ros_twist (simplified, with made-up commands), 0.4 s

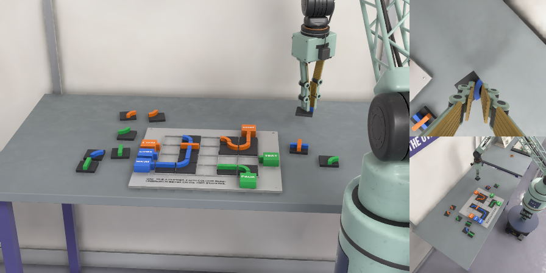R 159 -768 83, 0 -1 -100, -81 -59 0, 16. Base. Camera 355 1166 926, 7 -89 -45, -100 -8 0

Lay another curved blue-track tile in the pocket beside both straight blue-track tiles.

twist: {linear: {x: 0.186, y: 0.118, z: 0.005}, angular: {x: 0.01, y: -0.01, z: 0.73}}
gripper: {position: 0.000}
cmd_vel: {linear: {x: 0.000, y: 0.000}, angular: {z: 0.000}}
